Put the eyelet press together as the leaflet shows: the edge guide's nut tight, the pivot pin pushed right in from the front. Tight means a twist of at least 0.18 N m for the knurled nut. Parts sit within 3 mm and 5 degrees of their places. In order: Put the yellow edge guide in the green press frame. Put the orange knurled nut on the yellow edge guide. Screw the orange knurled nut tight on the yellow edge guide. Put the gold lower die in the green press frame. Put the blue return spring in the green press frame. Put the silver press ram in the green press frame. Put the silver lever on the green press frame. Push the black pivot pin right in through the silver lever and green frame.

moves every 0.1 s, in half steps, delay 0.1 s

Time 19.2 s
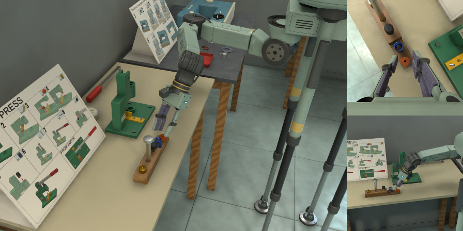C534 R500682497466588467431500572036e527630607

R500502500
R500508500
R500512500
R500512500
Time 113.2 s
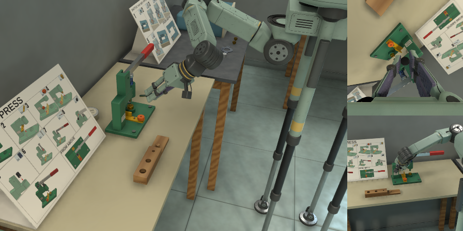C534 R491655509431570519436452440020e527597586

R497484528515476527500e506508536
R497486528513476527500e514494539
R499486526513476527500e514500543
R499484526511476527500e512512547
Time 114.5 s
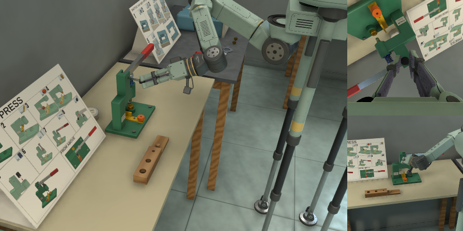C534 R485649521408540503476449417020e533597605

R496500502
R492500502
R490502504e498514508
R490500504e496520510
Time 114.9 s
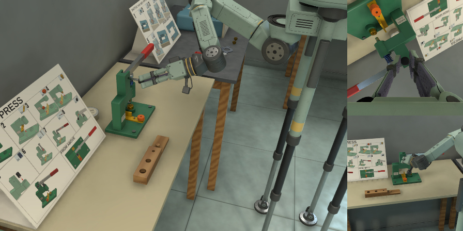C534 R484649521408540503476449417020e534597605

R490500504
R490500504
R490500504e500510508
R488500503e498514508
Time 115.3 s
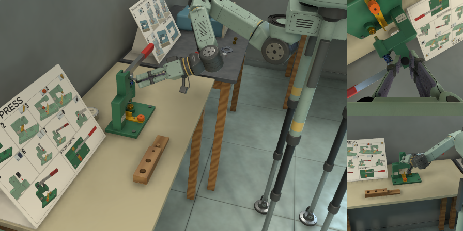C534 R482649522408540503475449417020e533600607

R488500503e498512508
R490500502e500508508
R490500502e500508506
R490500504
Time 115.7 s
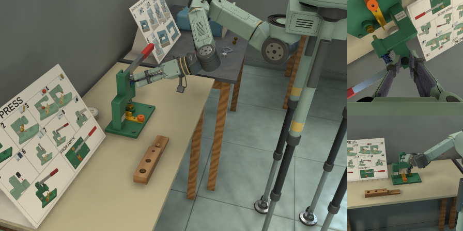C534 R479649523408540503476449417020e533602608

R488500503
R488500503
R490500504
R490500504
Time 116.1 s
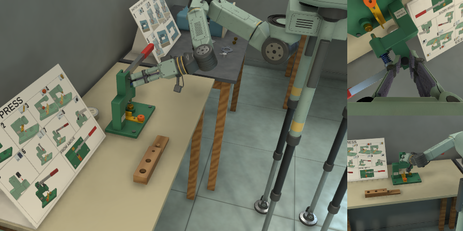C534 R477649523408540503475449417020e533603609

R490500504
R488500503
R488500503
R490500504
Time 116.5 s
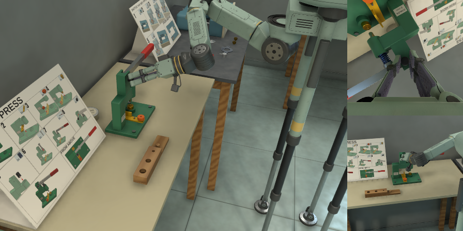C534 R474649524408540503475449417020e533603610

R490500504
hold
R498502500500500500500
R498500500
hold
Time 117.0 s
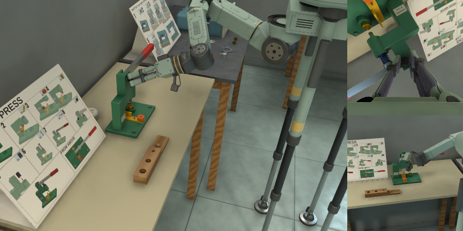C534 R474649524408540503475449417020e534603610

hold
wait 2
R498500500500500502525
hold
hold
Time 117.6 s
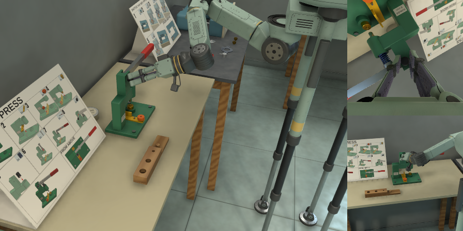C534 R474649524408540503476449417022e534603610

hold
hold
hold
hold
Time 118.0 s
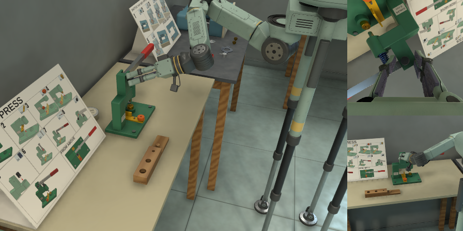C534 R474649524408539503476449417046e534603610

hold
R504500500
R530494495
R564486491
R587474490
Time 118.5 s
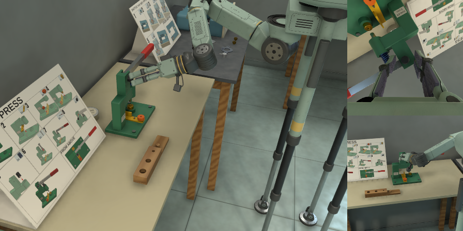C534 R479648523408539502476449417046e534603610

R590468494
R562476497
R524492499
hold
